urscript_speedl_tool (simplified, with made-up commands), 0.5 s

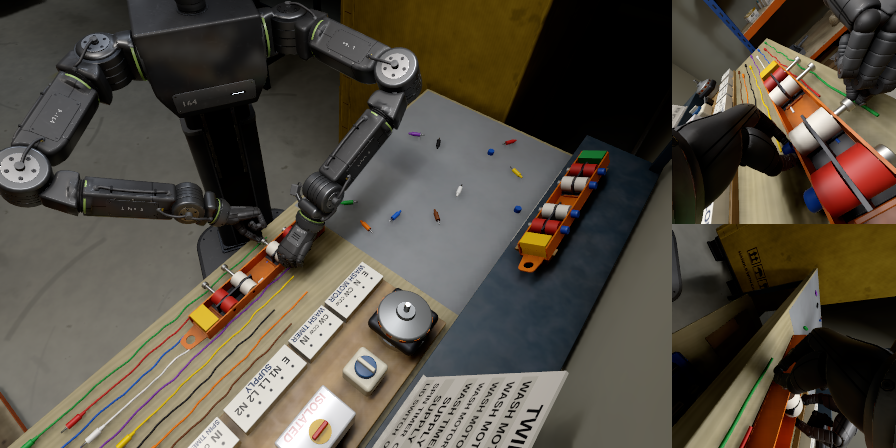R -182 859 617, 44 82 -36, 64 0 77, 0, tips 12 35 103, 16 43 106, 5 37 57, -9 35 51, -18 34 46. L -99 858 550, -3 100 3, 64 0 77, 5, tips 13 -26 104, 13 -51 105, 6 -37 52, -8 -35 47, -18 -35 43. Base. Camera 1748, 1 79 61, 100 -1 0

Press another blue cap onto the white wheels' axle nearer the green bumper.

right: speedl(in_tool([-0.019, 0.000, 0.013, 0.00, 0.00, 0.00]), a=5)
right: rq_move(254)
right: set_thumb([0.000, 0.000, 0.000])
right: set_index([0.000, 0.000, 0.000])
right: set_middle([0.000, 0.000, 0.000])
right: set_ring([0.000, 0.000, 0.000])
right: set_little([0.000, 0.000, 0.000])
left: speedl(in_tool([0.004, 0.001, 0.000, 0.00, 0.00, 0.00]), a=5)
left: rq_move(255)
left: set_thumb([0.000, 0.000, 0.000])
left: set_index([0.000, 0.000, 0.000])
left: set_middle([0.000, 0.000, 0.000])
left: set_ring([0.000, 0.000, 0.000])
left: set_little([0.000, 0.000, 0.000])
set_base([0.000, 0.000, 0.000])
